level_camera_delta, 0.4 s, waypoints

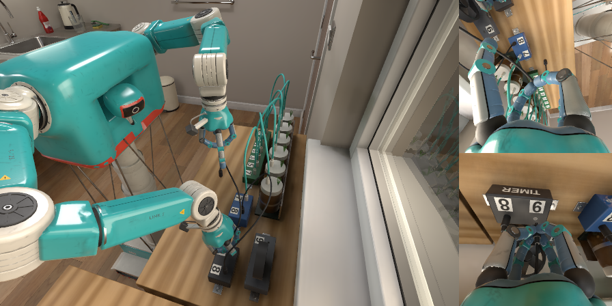R -22 599 299, 30 95 -3, 79 -23 56, 7, tips 0 -7 122, 10 0 123, 0 13 123, -10 0 122. L -44 401 488, 2 100 -3, -99 1 -17, 0, tips 0 6 111, 75 0 122, 0 -6 111, -76 0 122. Base. Camera 672, -2 66 75, 100 4 0

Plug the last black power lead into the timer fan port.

R500502500500500502493t500519486i471502477m500469476r527502479 L500500500t500493494i501500500m500512491r500500500 B500500500
